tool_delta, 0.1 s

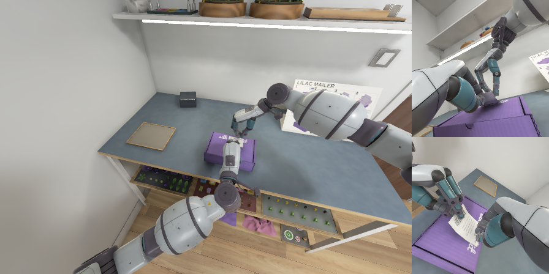R 174 513 532, -1 100 -5, -96 0 27, 0, tips 21 52 153, 30 66 154, 5 65 154. L 134 512 455, 23 50 84, 13 84 -53, 0, tips 21 -51 151, 25 -64 155, 9 -56 78. Base. Head 0 45. Camera 1446, 0 71 71, 100 0 0

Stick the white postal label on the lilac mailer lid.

R509511519500500500500t501502500i500497499m500500500 L499505501500500500500t506478491i506530485m500501501 B500500500 E499500
